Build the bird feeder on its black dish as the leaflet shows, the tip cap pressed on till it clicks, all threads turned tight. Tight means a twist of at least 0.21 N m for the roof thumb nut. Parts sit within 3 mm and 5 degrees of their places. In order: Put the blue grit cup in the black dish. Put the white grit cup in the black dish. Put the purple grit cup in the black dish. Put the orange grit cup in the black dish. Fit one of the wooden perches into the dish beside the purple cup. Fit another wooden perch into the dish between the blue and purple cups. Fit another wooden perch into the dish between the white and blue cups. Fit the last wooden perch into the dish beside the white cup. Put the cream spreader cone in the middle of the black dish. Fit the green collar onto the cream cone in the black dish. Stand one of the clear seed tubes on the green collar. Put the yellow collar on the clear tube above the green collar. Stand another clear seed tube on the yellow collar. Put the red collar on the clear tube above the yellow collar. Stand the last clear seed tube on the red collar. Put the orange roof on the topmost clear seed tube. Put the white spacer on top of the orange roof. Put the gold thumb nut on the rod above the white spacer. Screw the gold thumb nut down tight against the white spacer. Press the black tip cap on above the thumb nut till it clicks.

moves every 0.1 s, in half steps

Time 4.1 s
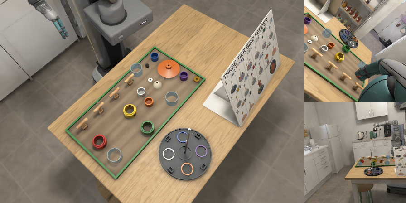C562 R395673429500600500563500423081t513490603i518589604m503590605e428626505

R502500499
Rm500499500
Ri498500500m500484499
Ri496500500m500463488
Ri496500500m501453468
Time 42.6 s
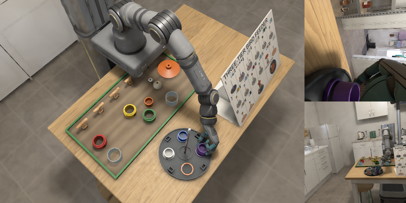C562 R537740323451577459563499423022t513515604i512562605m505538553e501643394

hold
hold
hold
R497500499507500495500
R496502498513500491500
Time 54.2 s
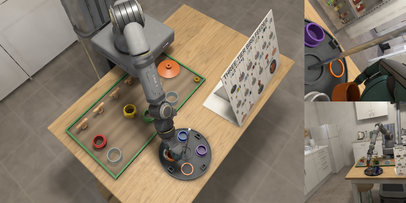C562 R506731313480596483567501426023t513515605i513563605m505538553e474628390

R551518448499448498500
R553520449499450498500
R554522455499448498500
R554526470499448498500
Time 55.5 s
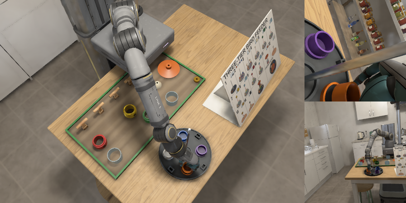C562 R520738304491597476594500465023t513515605i513563605m505538553e473645379

R502516499
R503522501
R501522502
R501522502
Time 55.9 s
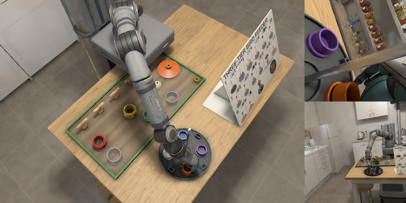C562 R520741304490597476594500465023t513515605i513563605m505538553e473647379

R500518500
R500514500
hold
hold
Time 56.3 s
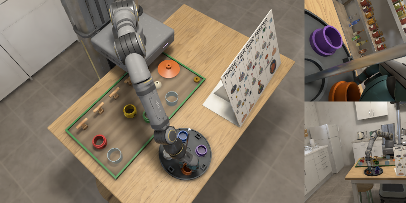C562 R520743304491597476594500465023t513515605i513563605m505538553e473649378

hold
Rt500516496i501484496m500500501
Rt501527492i503474492e515498504
Rt502532489i504469488e527496508
Rt503529491i505470490e538496510
Rt502521495i502478494m500500499e540496512
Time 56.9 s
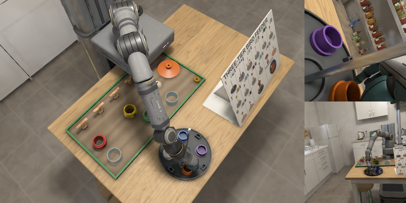C562 R520743304491597476594500465021t511516604i512562605m505538554e476648379

Rt501509499i501491499
R500498500t500500499i502501500m500500501e526498509
R500498500t500499500i501501500m500500501
R500498500t500499500i501501500
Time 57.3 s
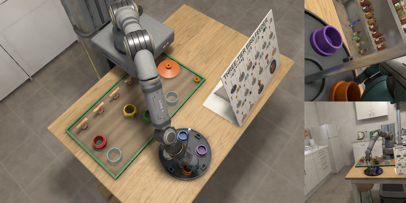C562 R520743304491597476594500465024t512514604i513564605m505538554e481648380

Rt500498500i500502500
R500496500t500496500i500504500
R500484500t501490500i500510500m500499504
R498470501t501487500i500514500m500499506
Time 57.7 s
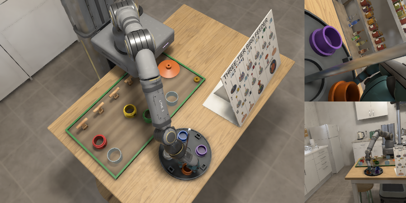C562 R520743304491597476594500465031t512509604i513569606m505538555e481648381

R478458508503512498500m500499506
R450452520508526497500i500505500m500500504
R424456531511540495500m500500503
R408464539514546493500
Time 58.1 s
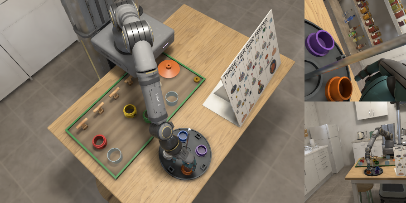C562 R515736307490597480589500455046t512499604i513580606m505537561e479639384

R400474542513550491500
R397480544513550491500e445442526
R395484545513550491500
R394486546512548489500
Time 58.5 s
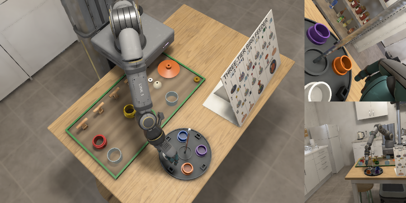C562 R498732313491599489573500432046t513499604i513579606m505537562e471629388

R394488546512548489500
R394488546511548488500
R395488545511550488500
R395488545508550487500
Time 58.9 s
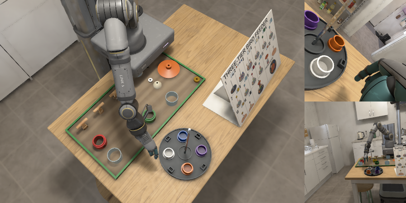C562 R481730321496600497553500415046t513499604i513579606m505537562e463623393

R395488545507550485500
R394488546507550485500
R394488546504548485500e464474532
R394488546504548485500
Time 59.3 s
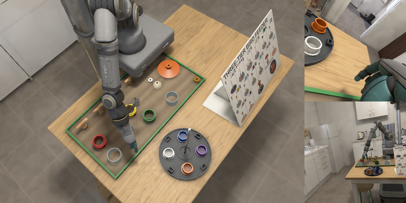C562 R465728328504600501527500404046t513499604i513579606m505537562e458618398

R394488546503548486500
R396488547503550486500
R395488548501550484500
R396488547501550484500
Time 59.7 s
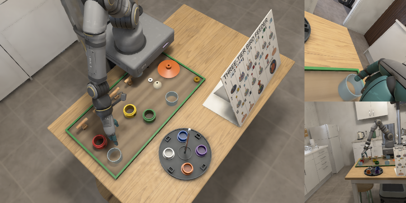C562 R448726336512599500501500400046t513499604i513579606m505537562e453615403

R394488546499550484500
R396488547497548485500
R395488548497548485500
R395488548495548486500
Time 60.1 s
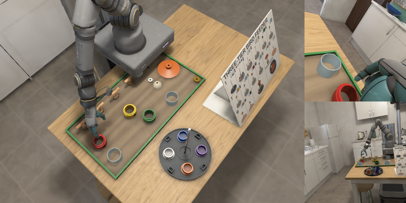C562 R431724343520598494474500403046t513499604i513579606m505537562e448613407

R395490548495550486500
R395488548494550487500
R395490548494550487500
R399494548492548488500
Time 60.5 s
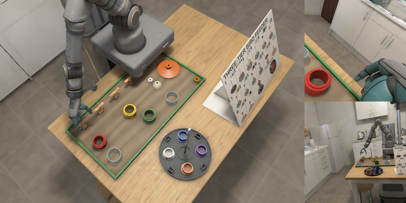C562 R414722350525596485448500414046t513499604i513579606m505537562e444612411

R423498536493536490500
hold
R481498508499510498500
R497498502500504500500
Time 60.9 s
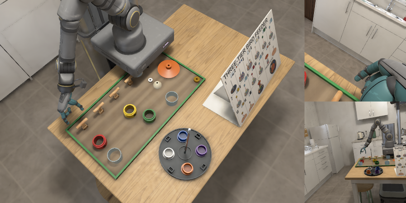C562 R405722355526594478436500423046t513499604i513579606m505537562e441613411

hold
R502500499
B502500500
B509501500
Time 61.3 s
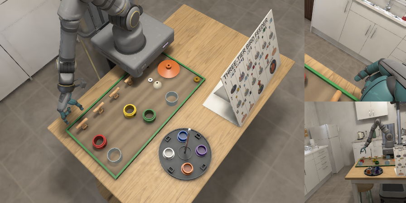C562 R404722355526594478435500424046t513499604i513579606m505537562e441613411

B516501500
B515501500
hold
hold
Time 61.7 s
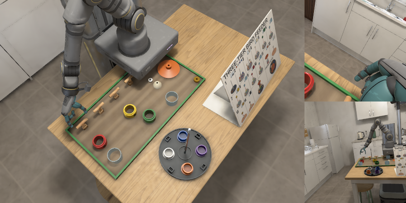C562 R409722351526594478435500424046t513499604i513579606m505537562e446613408

hold
hold
hold
R500526500
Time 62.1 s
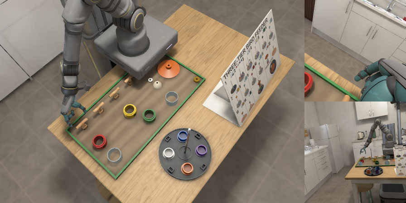C562 R409722352526594478435500424046t513499604i513579606m505537562e445613408

R497552502
R497568502500502500500
R497566499
R500552500
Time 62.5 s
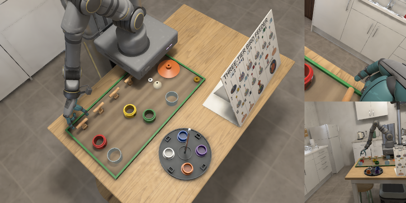C562 R408731352526594478435500424046t513499604i513579606m505537562e442618402

R502538499
hold
hold
hold
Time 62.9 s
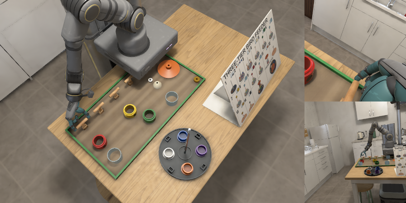C562 R408735352526594478435500424046t513499604i513579606m505537562e440621398

hold
Rt500503500i500498500
Rt500506500i500496500
hold
Rt500505500i499496500
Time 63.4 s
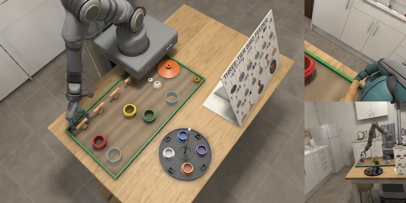C562 R408735352526594478435500424040t513504604i513576606m505537562e440621398

Rt500504500i499496500
Rt500499500i500501500
Rt500504500i500497500
Rt501508500i501492500m500500497
hold
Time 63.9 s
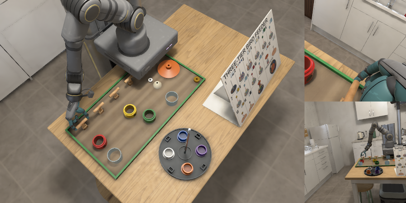C562 R408735352526594478434500424037t513506604i513574605m505537561e440621398

R502492499t501509500i501492500
R502482499i500492500m500500497
R502466499t500509500
R507454495m500500497
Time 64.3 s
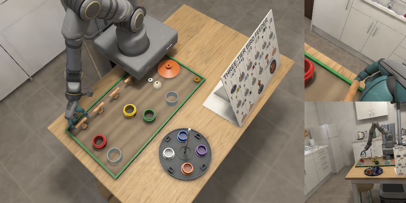C562 R408732352526594477434500424037t513506604i512574605m505537557e441620400

R534440479
R568432458m500500498
R599430439
R612434430i501492500m500500498
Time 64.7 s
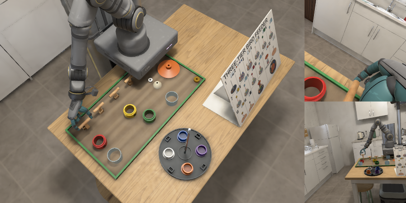C562 R418722345526594477434500425037t513506604i512574605m505537555e448613406

R619438426501498502500
R622442426
R624444427501500504500m500501499
R625446428502500506500
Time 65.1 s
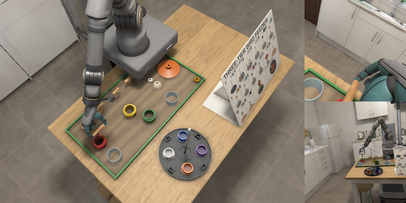C562 R437713334524595478434499424037t513506604i513574605m505537553e460609410

R627450430503500508500
R625452431503498508500
R628454432500498507500
R631454429500498507500
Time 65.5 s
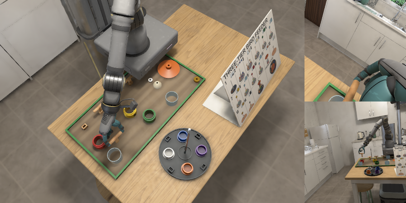C562 R456706323520596480435498424037t513506604i513574605m505538553e476609410

R635454429500498510500
R638456429500500510500
R640462432500500510500
R640466435501500509500
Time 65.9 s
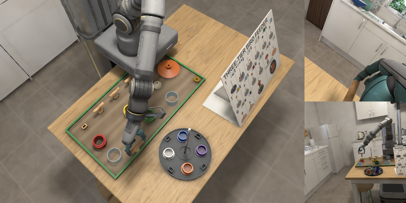C562 R477699312515597480435495424037t513506604i513574605m505538553e494616411

R639474438501498509500
R641478440501498509500
R642488441501498509500
R644496445501500509500
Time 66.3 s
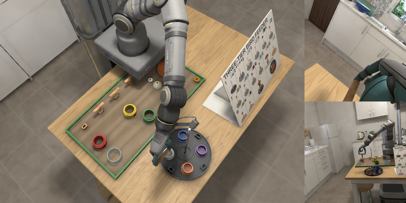C562 R500695303510598481436492424037t513506604i513574605m505538553e506625408

R645510453501500509500
R644524462501500509500
R638548478501500509500
R629572494501498509500
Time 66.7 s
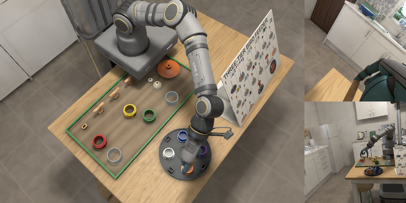C562 R522700297505598482436490424037t513506604i513574605m505538553e513640402

R610596512501498509500
R587612528500498507500
R566624540
R549628546
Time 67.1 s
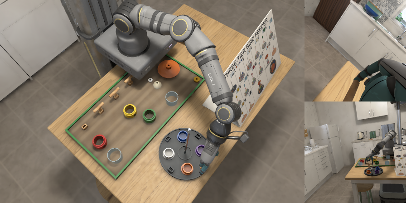C562 R536718301501598483437487424037t513506604i513574605m505538553e518654400

R532600539
R516560523500500500500
hold
hold
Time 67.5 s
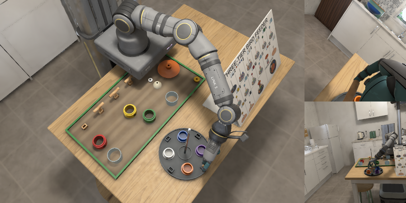C562 R539728305501598482437487424037t513506604i513574605m505538553e521661403

R498502501
hold
hold
R500510500
R501520502499500503500
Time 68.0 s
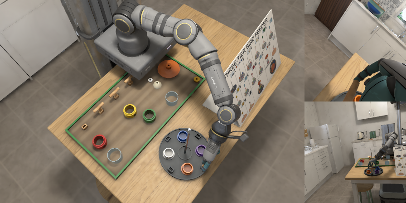C562 R539728306501598483437487424037t513506604i513574605m505538553e521661403

R501524502
R500518500
hold
R499506498
